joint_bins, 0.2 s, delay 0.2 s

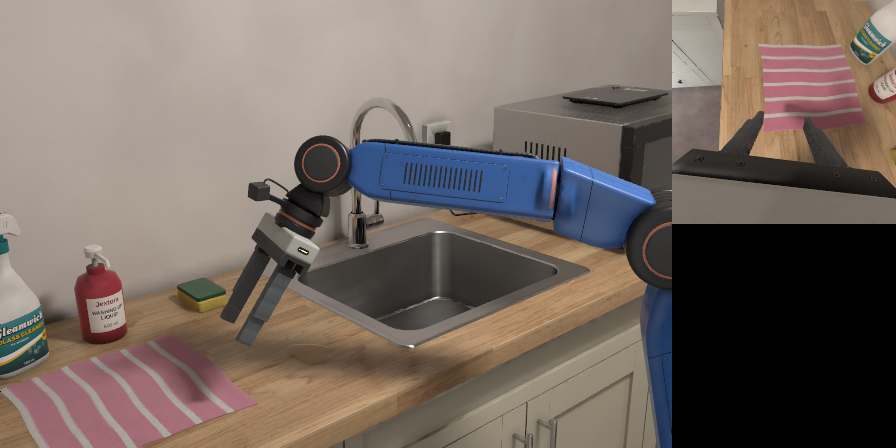R joints 7 5 80 22 68 139, 980 -60 1026, 49 29 -82, 52 -86 1, 74. Camera 685 953 1524, 13 -94 -31, -99 -13 -4

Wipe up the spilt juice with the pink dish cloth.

125 136 116 122 132 140 147
